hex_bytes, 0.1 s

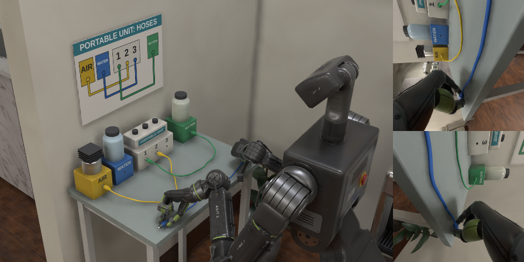R 214 1073 1601, 44 68 58, -78 -3 63, 2, tips 14 36 125, 15 61 127, 6 44 74, -10 41 66, -22 39 59. L -88 1073 1227, -49 68 -55, 77 3 -64, 3, tips 14 -33 125, 16 -58 127, 6 -44 74, -10 -40 66, -21 -39 60. Base. Camera 1935, 1 51 86, 100 -1 0

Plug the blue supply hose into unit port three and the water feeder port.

800800800800800800FFF80184A7E38067BB7E48058097E48018007E880A8007EA800800800800800800FFF8077C07ED80E83F7EC8008007F38008007EE8068007F2800800800
